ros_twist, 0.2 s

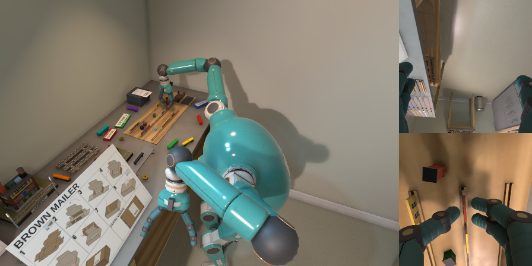R 353 -588 47, -8 4 -100, -90 44 9, 14, tips 0 -16 145, 12 15 147, -12 15 146. L 299 382 207, 12 47 -88, -96 27 1, 126, tips 0 75 145, 12 -74 147, -12 -74 147. Base. Camera 273 717 866, -9 -77 -63, -100 6 6

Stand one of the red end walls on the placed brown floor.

right_twist: {linear: {x: 0.001, y: 0.001, z: -0.076}, angular: {x: 0.00, y: 0.00, z: 0.00}}
right_gripper: {position: 0.014}
right_thumb: {thumb_x: 0.000, thumb_y: 0.000, thumb_z: 0.000}
right_index: {index_x: 0.000, index_y: 0.000, index_z: 0.000}
right_middle: {middle_x: 0.000, middle_y: 0.000, middle_z: 0.000}
left_twist: {linear: {x: 0.000, y: 0.000, z: 0.000}, angular: {x: 0.00, y: 0.00, z: 0.00}}
left_gripper: {position: 0.126}
left_thumb: {thumb_x: 0.000, thumb_y: 0.000, thumb_z: 0.000}
left_index: {index_x: 0.000, index_y: 0.000, index_z: 0.000}
left_middle: {middle_x: 0.000, middle_y: 0.000, middle_z: 0.000}
cmd_vel: {linear: {x: 0.000, y: 0.000}, angular: {z: 0.00}}
